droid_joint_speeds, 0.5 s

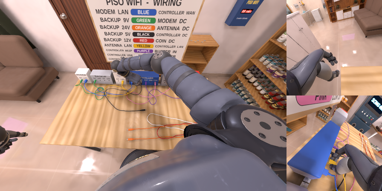R joints 83 8 -117 47 -94 98 -18, 610 -210 54, 8 -6 -99, -50 -86 1, 10, tips 15 34 125, 25 59 126, 8 59 125, -10 42 56, -22 41 51. L joints 91 81 -106 131 -139 94 -36, 444 419 174, 35 -4 -93, -11 -99 0, 22, tips 14 -28 124, 23 -65 125, 7 -66 125, -10 -40 66, -22 -39 59. Torso joints 720. Base. Head -26 54. Camera 116 -31 621, 52 -25 -81, -44 -90 0

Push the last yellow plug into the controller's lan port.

[-0.03, -0.06, -0.01, -0.18, -0.01, -0.01, -0.12, 1.00, 0.000, 0.000, 0.000, 0.000, 0.000, 0.000, 0.000, 0.000, 0.000, 0.000, 0.000, 0.000, 0.000, 0.000, 0.000, 0.00, -0.01, 0.00, -0.01, 0.00, 0.00, 0.00, 0.77, 0.000, 0.000, 0.000, 0.000, 0.000, 0.000, 0.000, 0.000, 0.000, 0.000, 0.000, 0.000, 0.000, 0.000, 0.000, 0.000, 0.000, 0.000, 0.000, 0.00, 0.00]
